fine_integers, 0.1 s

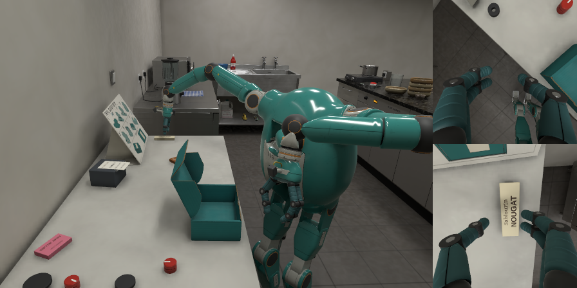R 179 -809 58, 11 -7 -99, -60 -80 -1, 54, tips 0 -36 145, 12 35 147, -12 35 147. L 487 257 171, 32 10 -94, 6 -99 -8, 44, tips 0 31 145, 12 -29 147, -12 -30 146. Base. Camera 1079 683 636, -61 -70 -36, -76 65 2
17938,-80909,5808,29405,-9828,1984,5427,0,-3611,14527,1151,3537,14676,-1152,3515,14652,48667,25672,17066,-30086,-679,-4962,4379,0,3116,14539,1151,-2945,14685,-1152,-3000,14640,0,0,0

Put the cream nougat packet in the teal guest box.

17866,-81219,5208,29403,-9806,1993,5470,0,-3641,14530,1152,3570,14680,-1151,3511,14657,48669,25650,17062,-30085,-676,-4960,4427,0,3127,14597,1151,-3044,14689,-1152,-3009,14634,-2,9,0
